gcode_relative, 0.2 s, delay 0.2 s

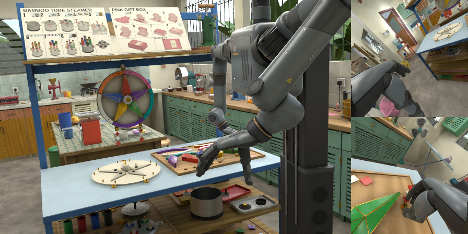R -5 -537 865, 0 0 -100, -88 48 0, 19, tips 17 29 123, 25 65 124, 6 65 124, -13 40 66. L 300 368 1083, 18 -10 -98, -86 47 -20, 96, tips 17 13 122, 29 -106 123, 6 -107 125, -18 -107 121. Base. Camera 504 1133 1381, -11 -98 -18, -99 12 -7

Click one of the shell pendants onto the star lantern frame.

T1 G91 G1 X0.1 Y0.1 Z-9.1 A-0.4 B-0.2 C0.5 S19.6
